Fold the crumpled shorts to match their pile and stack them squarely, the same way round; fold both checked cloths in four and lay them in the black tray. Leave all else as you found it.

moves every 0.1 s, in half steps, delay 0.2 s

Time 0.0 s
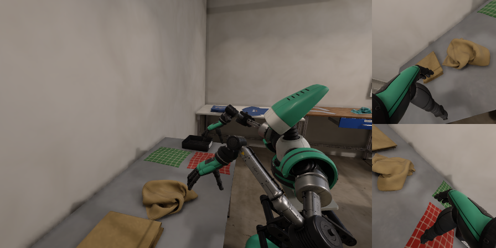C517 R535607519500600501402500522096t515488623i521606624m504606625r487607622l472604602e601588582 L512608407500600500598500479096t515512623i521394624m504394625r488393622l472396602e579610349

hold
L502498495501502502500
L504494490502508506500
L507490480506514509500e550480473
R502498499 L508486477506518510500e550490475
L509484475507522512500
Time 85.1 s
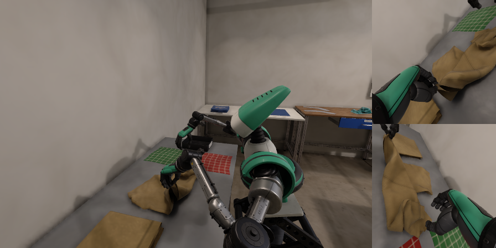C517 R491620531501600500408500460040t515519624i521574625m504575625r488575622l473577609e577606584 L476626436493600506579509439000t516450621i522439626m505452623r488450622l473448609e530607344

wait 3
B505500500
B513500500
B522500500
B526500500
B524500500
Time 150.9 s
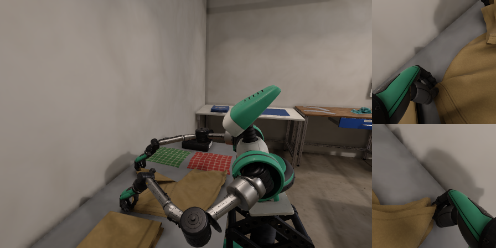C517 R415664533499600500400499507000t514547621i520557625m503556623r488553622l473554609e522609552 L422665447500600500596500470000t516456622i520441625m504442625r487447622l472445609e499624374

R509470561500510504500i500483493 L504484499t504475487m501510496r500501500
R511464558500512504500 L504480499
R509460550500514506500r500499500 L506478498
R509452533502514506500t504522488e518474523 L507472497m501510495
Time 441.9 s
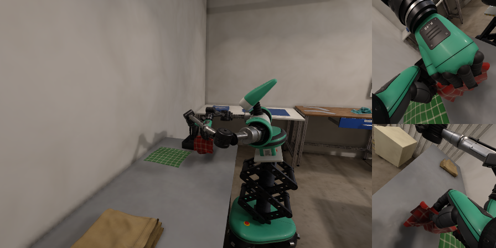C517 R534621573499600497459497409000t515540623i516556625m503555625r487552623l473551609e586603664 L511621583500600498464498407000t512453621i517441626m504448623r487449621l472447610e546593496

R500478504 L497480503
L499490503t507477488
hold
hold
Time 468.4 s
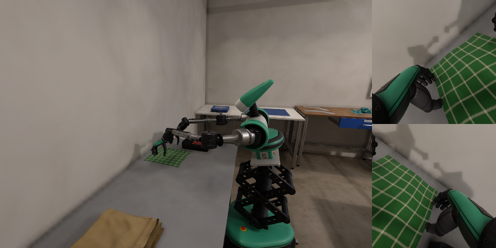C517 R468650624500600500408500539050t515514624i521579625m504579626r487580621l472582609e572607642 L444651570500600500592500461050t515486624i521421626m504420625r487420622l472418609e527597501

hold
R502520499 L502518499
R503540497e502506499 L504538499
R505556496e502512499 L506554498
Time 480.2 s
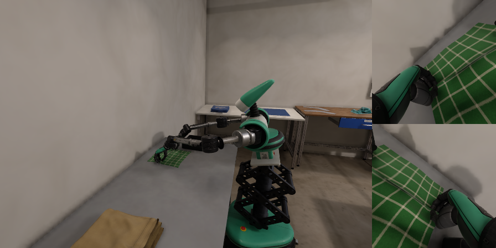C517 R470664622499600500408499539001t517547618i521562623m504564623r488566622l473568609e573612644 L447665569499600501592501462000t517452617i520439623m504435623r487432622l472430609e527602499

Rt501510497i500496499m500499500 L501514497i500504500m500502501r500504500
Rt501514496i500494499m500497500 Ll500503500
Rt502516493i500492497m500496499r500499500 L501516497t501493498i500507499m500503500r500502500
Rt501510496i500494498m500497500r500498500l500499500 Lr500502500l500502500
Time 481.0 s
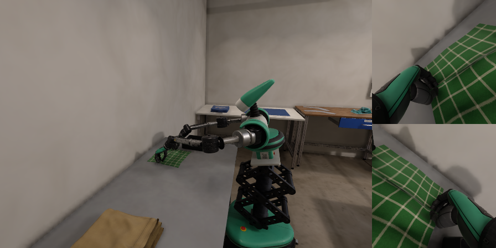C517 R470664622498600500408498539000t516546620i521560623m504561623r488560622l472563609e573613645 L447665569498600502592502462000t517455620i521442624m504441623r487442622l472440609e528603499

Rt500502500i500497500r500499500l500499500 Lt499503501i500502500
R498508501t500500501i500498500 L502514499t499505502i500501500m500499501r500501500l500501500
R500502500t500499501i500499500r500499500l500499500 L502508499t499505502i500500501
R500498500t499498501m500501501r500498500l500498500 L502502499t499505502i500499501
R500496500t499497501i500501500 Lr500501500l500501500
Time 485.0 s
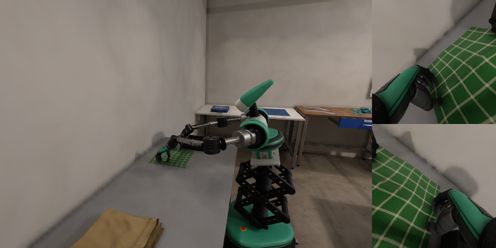C517 R473662621496600502408496539046t515516625i521577625m504577625r488578622l472580610e575613649 L451663567496600501592504461045t515482625i521421625m504422625r487421622l472419609e530602493

hold
hold
hold
hold
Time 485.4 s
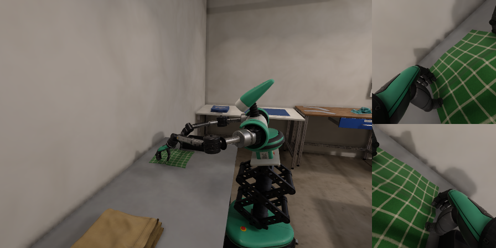C517 R474660621496600502408496539046t515516625i521577625m504577625r488578622l472580610e575612649 L451660567496600501592504461048t515484625i521421625m504422625r487421622l472419609e530601493

hold
R503500501
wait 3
R501498497500498500500 L503500497500498500500t500498500r500501500l500501500
R500498496498496501500 L508500493500496500500t500499500i500501500m500501500
R502498495498494501500 L513500488499492498500
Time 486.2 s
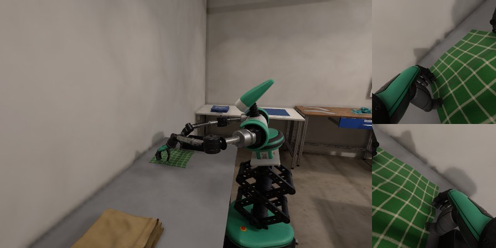C517 R474660621496600502408496539046t515516625i521577625m504577625r488578622l472580610e575612650 L451660567496600501592504461048t515484625i521421625m504422625r487421622l472419609e530601493

R504500494498492501500 L516500487499492498500
R503500492499492498500 L516500487500492500500
R501500493499492498500 L518500486502492499500
R501500493500492500500 L514500488502492499500
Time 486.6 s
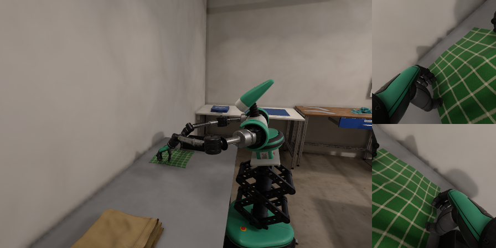C517 R474660620496600501406496535046t515516625i521577625m504577625r488578622l472580610e575612651 L453661565497600501594503465046t515483625i521422625m504423625r487422622l472420609e531601491

R502500495498494501500 L509500490
L505500496499498498500
hold
hold
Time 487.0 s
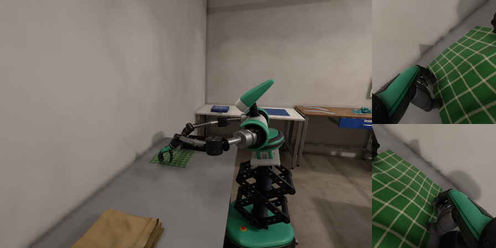C517 R474660618496600500405496530046t515516625i521577625m504577625r488578622l472580610e576613651 L456661563497600501595503469046t515483625i521422625m504423625r487422622l472420609e532601488

hold
R500500500 L502502499
R500504500 L502504499
R500506500502500499500 L502508499
R502508499 L500508500
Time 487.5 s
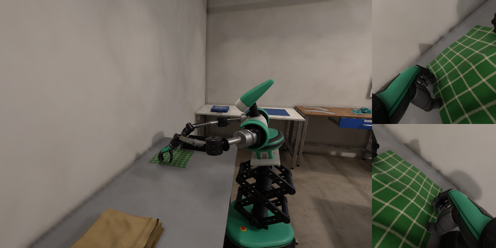C517 R474660618496600500405497530046t515516625i521577625m504577625r488578622l472580610e576613651 L456661563498600501595503470046t515483625i521422625m504423625r487422622l472420609e532601488

R502508499 L500508500
R501508502 L500508500e499496503
R501506502 L500508500501500502500
R500506500 L500506500
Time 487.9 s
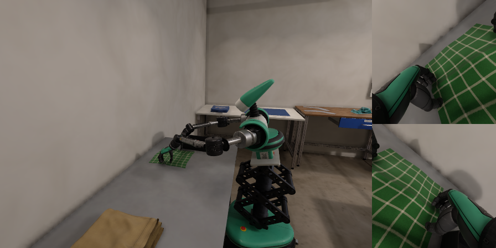C517 R475662618497600501405497530046t515516625i521577625m504577625r488578622l472580610e576613651 L456663563498600501595502470046t515483625i521422625m504423625r487422622l472420609e532601488

R500508500 L502508499
R500508500 L502508499
R500508500t500500499 L500508500
R500500500 L500498500t500501500
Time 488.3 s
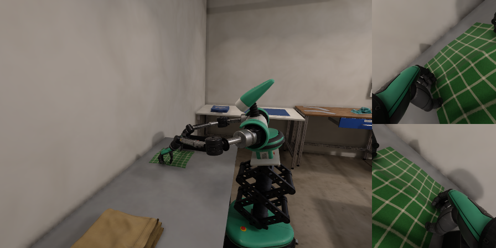C517 R474664618497600501405497530046t515516625i521577625m504577625r488578622l472580610e576614650 L456664563497600501595503470046t515483625i521422625m504423625r487422622l472420609e532601488

hold
Rt501500500
hold
hold
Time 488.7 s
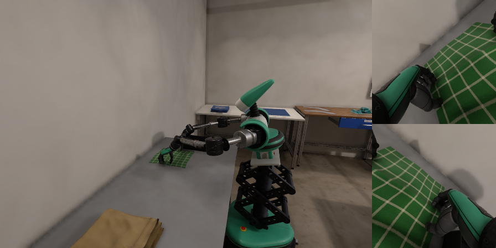C517 R475664618497600501405497530046t515516624i521577625m504577625r488578622l472580610e576614650 L456664563497600501595503470046t515484624i521422625m504423625r487422622l472420609e532601488

hold
L500502500
R501502502 L501504502
R501504502 L501504502
R500506500 L500506500
R500508500t499500500 L500508500
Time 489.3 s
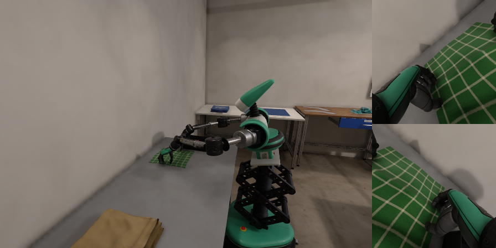C517 R474664618497600501405497530046t516516624i521577625m504577625r488578622l472580610e576614650 L456664563497600501595503470047t515484624i521422625m504423625r487422622l472420609e532601488

hold
Lt501500500
Rt499499501 Lt501500500
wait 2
R498508501t500502500i500499500r500496500l500496500 L498506501t501499500r500503500l500504500
R496506501t500508499i500496500m500498500r500494500l500494500 L496508501499500503500t501494500i500503500m500502500r500505500l500506500
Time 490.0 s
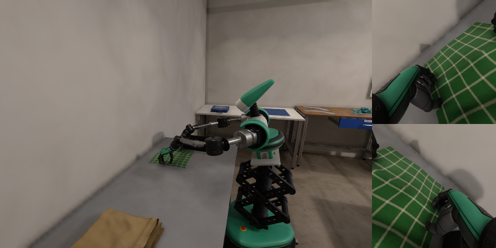C517 R475664618497600501405497530045t515517625i521577625m504577625r488578622l472580610e576614650 L456665563497600501595503470046t515484624i521422625m504423625r487422622l472420609e532602488

R494506502503500501500t500504500m500496500r500496500l500497500 L494508502t500499500i500501500r500501500l500501500
R493506503t500501500i500499500m500499500r500497500l500498500 L493508503501500502500t500495500i500505500m500505500r500502500l500502500
R493506503501500504500t501512498i500494499m500496499r500497500l500497500 L492508501501500502500t500496500i500505500m500505500r500504500l500503500
R493506503t502526493i500487497m500494498 L492508501501500504500m500505500
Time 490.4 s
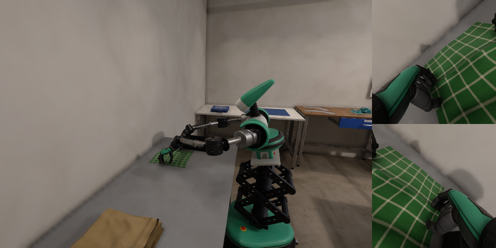C517 R474664619497600501405497530039t515521624i521573625m504575625r488573622l472575610e575614650 L456664563496600501595504470044t515483624i521424625m504424625r487425622l472424609e532602489

R493506503t503534489i499483496m500491498 L493508503t501496500i500504500m500505500r500505500l500504500
R492504501501500502500t502526490i499486496m500491498r500496500l500496500 L494508502t501496500i500504500m500504500r500503500l500504500
R494502500t501511496i500492498m500493499r500494500l500494500 L496508501t501496500
R497502499501500502500t500501501i500495500m500496500r500494500l500494500 L497508499501500502500t501496500r500501500
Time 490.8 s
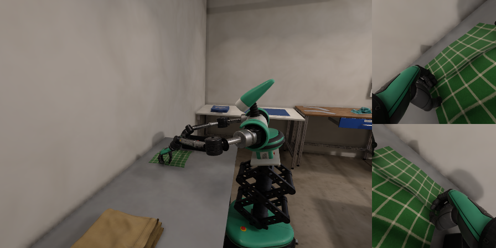C517 R473664619495600502405495531003t517546617i521561622m504568623r488570622l472572610e575614649 L454664564495600502595505470035t514480624i521430625m504431625r487430622l472428609e531602489

Rt499496503i500496500m500499501r500495500l501495500 Lt500496500i500501500
Rt499493504i500498501r500496500l501496500 Lt501496500i500502500m500501500r500503500l500503500
Rt498492504i500499501m500500502r500496500l500496500 L498508501t501489498i500506499m500504499r500506500l500506500
R498502501t499493503i500501501 Lt502482495i499510497m500506498r500506500
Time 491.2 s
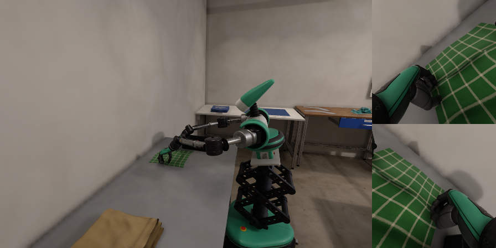C517 R472664619494600502405494530000t517546619i521559623m504563623r488563622l472565610e575614649 L454664564494600502595506470029t515477624i521432625m504432625r487432622l472430609e531602489

R498504501t499494502i500502501r500497500l500497500 Lt501486496i500508498r500505500l500505500
Rr500497500 Lt500494498i500504499r500504500
Rt499496502l500498500 L500502500t499502502i500500501m500501501l500503500
R500500500t499495502 L500504500t499505502i500498501r500502500
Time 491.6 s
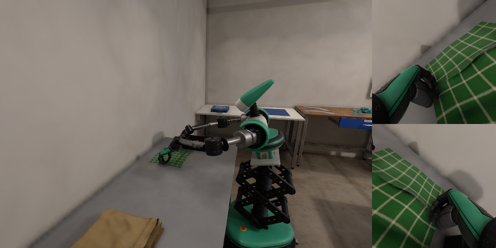C517 R472664619494600502405494531006t516539622i521559624m504562624r488559622l472561610e575614649 L453665564494600502595506470008t516462621i521441623m504438624r487438622l472437609e531602490

R500492500 Lt499506502r500502500l500502500
R500482500l500499500 L500506500i500499501m500501501r500503500l500503500
R500482500r500499500 Lt500505502
Rt500495501i500503501r500507500l500506500 Lt500505502
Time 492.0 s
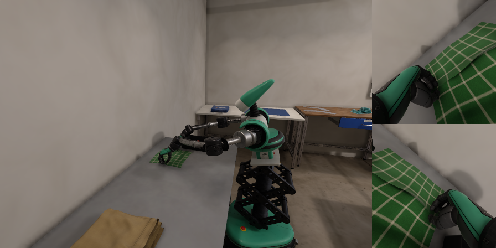C517 R472663619494600502405494531011t515535624i521560625m504563625r488557622l472560610e575614649 L453665564494600502595506470010t516464622i521439624m504439624r487441622l472439609e531602489

R504498499t500490501i500509501m500506501r500512500l501508500 L502508499r500501500
R506500498t500490500i500509500m500508500l500512500 Lm500501500r500501500l500501500
R509500496i500507500r500508500
R509500496m500503500l500506500
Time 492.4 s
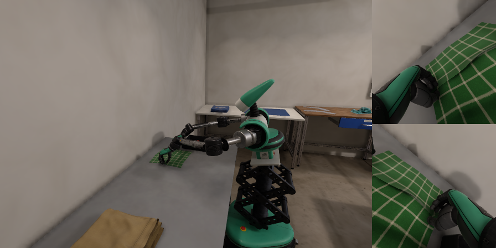C517 R473661619494600502405494531022t515529625i521566626m504566625r488565622l473565610e575613649 L453665564494600502595506470011t515465623i521439625m504439625r487444622l472442609e531602490

hold
R502500499t500499500 Lt500505501
hold
hold
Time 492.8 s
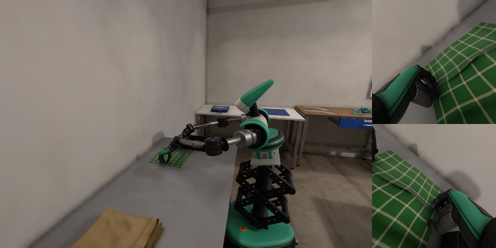C517 R474661619494600502405494531031t515524624i521570625m504570625r488571622l473573610e576614651 L453665564494600502595506470011t515465622i521439625m504440625r487444622l472443609e531602490

L500496500t500505502
L501492497
L499486498
L502484499i500496500m500495500r500491500l500492500
L501486502t500503500i500493500m500492500r500492499
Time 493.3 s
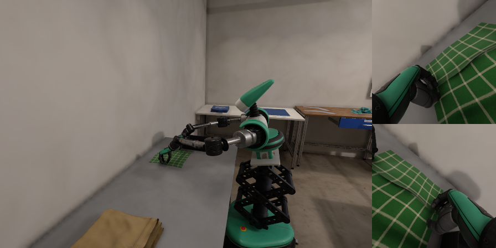C517 R474662619494600502405494531032t515524624i521570625m504570625r488571622l473573610e576614651 L453664563494600502595506470015t515470624i521439625m504440625r487444622l472443609e531602489

Lt500503500r500491500
Lt500503500r500494500l501493500
hold
Rt500496500i500504500m500504500r500504500l500504500 Lt500503500i500497500m500497500r500495500l500493500
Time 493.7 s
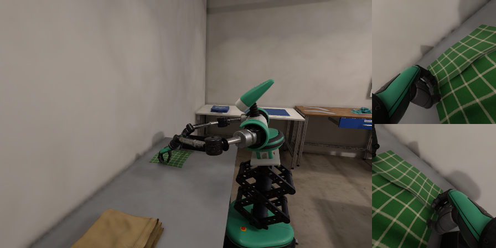C517 R474661619494600502405494531032t515524624i521570625m504570625r488571622l473573610e576614651 L453662564494600502595506470025t515473624i521433625m504433625r487435621l472435609e532601489

R500498500t500490500i500509500m500509500r500510500l500510500 Lt500509500i500492500m500492500r500491500l500490500
R498498501499502498500i500509500m500509500r500509500 L500498500499500498500t500509500i500491500m500491500r500491500l500491500
hold
R497500499499502498500 L498500501499500498500
